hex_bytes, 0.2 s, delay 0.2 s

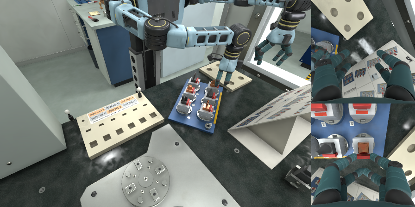R 304 453 581, 0 100 0, 42 0 91, 25, tips 18 -20 130, 19 22 131, -19 5 126, -19 -6 126. L 479 349 597, 0 100 0, 99 0 -11, 60, tips 19 38 131, 19 -38 131, -19 -38 131, -19 38 131. Base. Camera 548, -2 71 70, 100 2 0

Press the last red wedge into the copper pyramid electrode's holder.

8027FF87A800800800E8280080080080080080080080080080080080080080080080080080077E800800800800800800800800800800800800800800800
